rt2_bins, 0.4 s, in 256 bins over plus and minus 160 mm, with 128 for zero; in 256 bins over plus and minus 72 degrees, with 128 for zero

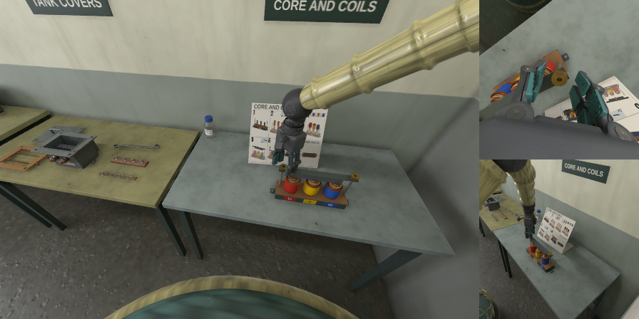R 639 -59 164, -1 0 -100, 73 69 -1, 55. Base. Camera 132 14 644, 72 13 -68, 18 -98 0

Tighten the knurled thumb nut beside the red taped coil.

0 130 128 145 128 127 125 130 128 128 128
